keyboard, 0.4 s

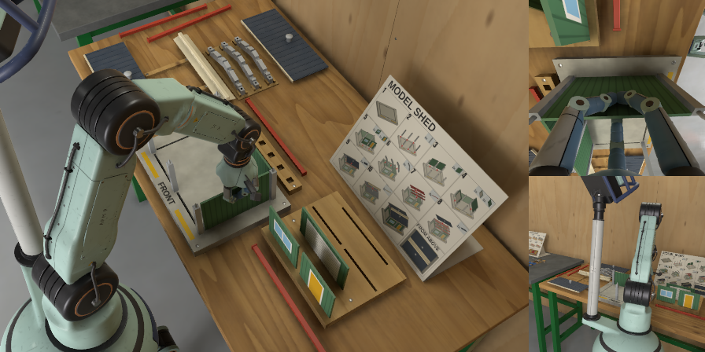R -63 1114 758, -5 100 3, -100 -5 1, 0, tips 0 -7 145, 6 2 146, -10 6 147. Base. Camera 1218, 0 81 59, 100 0 0

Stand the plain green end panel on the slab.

> f7 z10 thumb 0 -2 2 index 3 1 2 middle -3 2 3
